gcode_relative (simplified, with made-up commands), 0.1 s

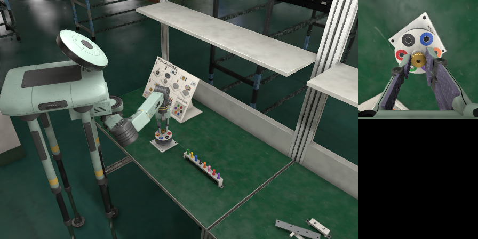R 496 -55 908, 0 0 -100, -99 17 0, 25. Base. Camera 199 -1408 2013, 22 77 -60, 96 -28 0

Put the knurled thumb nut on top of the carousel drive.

G91 G1 X0.0 Y0.0 Z0.0 A0.0 B0.0 C0.0 S35.5
